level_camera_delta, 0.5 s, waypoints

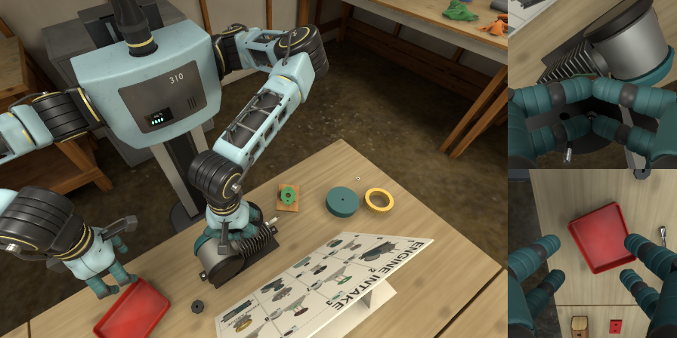R -309 507 151, 1 100 0, 55 0 -84, 54, tips 18 -35 131, 19 35 131, -19 34 131, -19 -35 131. L -83 544 238, 0 100 1, -100 0 2, 0, tips 19 7 108, 19 -7 108, -19 -9 109, -19 8 109. Base. Camera 723, -5 79 61, 100 7 0

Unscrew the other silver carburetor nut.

R501500500500500500501t500500500i500500500m500500500r500500500 L503501501500490500500t500501500i500501499m500502499r500499499 B501500500
